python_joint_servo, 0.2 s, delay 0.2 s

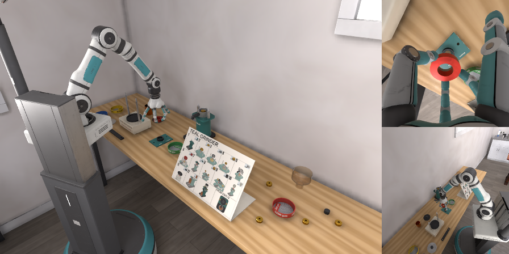R joints 23 32 114 0 34 104, 505 -184 154, 0 0 -100, -60 -80 0, 54, tips 0 -35 146, 97 -32 142, 21 28 147, -21 28 146, -92 -30 144. Torso joints 773. Base. Camera -813 -1011 983, 79 35 -51, 39 -92 -4
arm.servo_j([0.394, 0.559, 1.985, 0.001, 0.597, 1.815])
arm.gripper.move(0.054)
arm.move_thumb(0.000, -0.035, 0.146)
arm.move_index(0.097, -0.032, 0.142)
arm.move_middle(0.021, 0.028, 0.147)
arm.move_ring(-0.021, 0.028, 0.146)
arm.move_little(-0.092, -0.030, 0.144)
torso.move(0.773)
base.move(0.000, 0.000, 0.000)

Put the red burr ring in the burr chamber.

arm.servo_j([0.486, 0.576, 1.789, 0.002, 0.772, 1.423])
arm.gripper.move(0.039)
arm.move_thumb(0.000, -0.023, 0.141)
arm.move_middle(0.014, 0.019, 0.142)
arm.move_ring(-0.014, 0.020, 0.142)
arm.move_little(-0.089, -0.029, 0.145)
